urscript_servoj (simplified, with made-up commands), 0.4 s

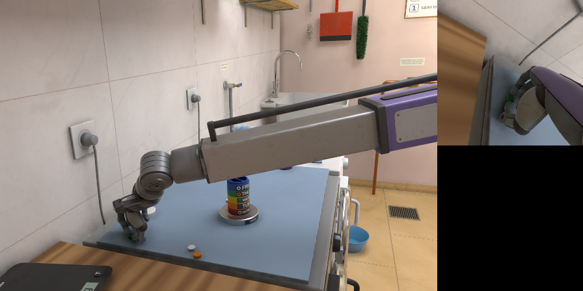R joints -37 80 314 -32 -57 59, 792 461 857, 1 0 -100, 98 -18 1, 2, tips 17 33 104, 18 64 104, 6 35 86, -9 31 77, -18 32 69. Torso joints 699. Base. Camera 162 930 1307, 58 -76 -28, -80 -60 -4
servoj([-0.6381, 1.3915, 0.314, -0.5615, -0.9901, 1.0358])
rq_move(249)
set_thumb([0.017, 0.033, 0.104])
set_index([0.018, 0.064, 0.104])
set_middle([0.006, 0.035, 0.086])
set_ring([-0.009, 0.031, 0.077])
set_little([-0.018, 0.032, 0.069])
set_torso([0.699])
set_base([0.000, 0.000, 0.0000])

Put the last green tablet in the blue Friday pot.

servoj([-0.6284, 1.4179, 0.289, -0.5453, -1.0102, 1.0064])
rq_move(255)
set_thumb([0.018, 0.034, 0.103])
set_index([0.018, 0.061, 0.104])
set_middle([0.006, 0.034, 0.081])
set_ring([-0.008, 0.030, 0.072])
set_little([-0.017, 0.032, 0.066])
